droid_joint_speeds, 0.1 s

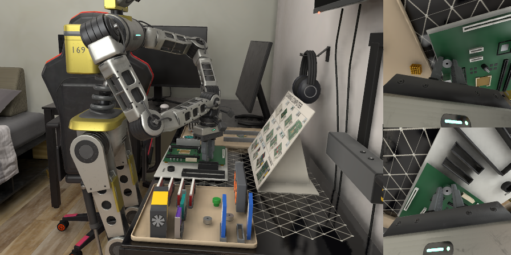R joints 25 5 -50 90 23 -102 93, 372 -16 800, 0 0 -100, -67 -74 0, 21. L joints 80 36 -123 102 -109 55 -133, 377 161 800, 0 0 -100, -47 -88 0, 21. Torso joints 477. Base. Camera 393 -1267 1228, -6 97 -25, 100 7 2

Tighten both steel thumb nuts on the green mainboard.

[-0.32, -0.31, 0.45, -0.04, -0.55, -0.08, 1.61, 1.00, 0.22, -0.18, -0.37, -0.04, 0.14, -0.28, -1.84, 1.00, 0.016, 0.000, 0.000, 0.00]
